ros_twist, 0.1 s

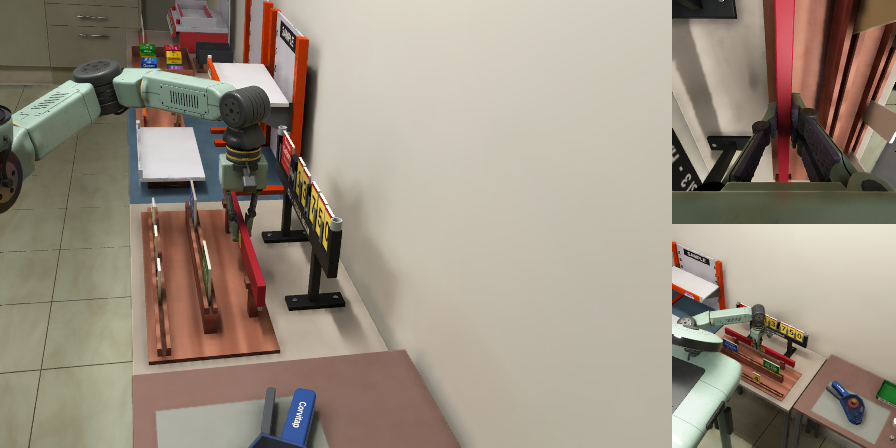R 673 -19 899, 0 0 -100, -99 14 0, 13. Base. Camera 317 -1165 1530, 39 80 -45, 91 -39 9

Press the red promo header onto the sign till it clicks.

twist: {linear: {x: 0.000, y: 0.000, z: 0.087}, angular: {x: 0.00, y: 0.00, z: 0.00}}
gripper: {position: 0.000}
cmd_vel: {linear: {x: 0.000, y: 0.000}, angular: {z: 0.00}}
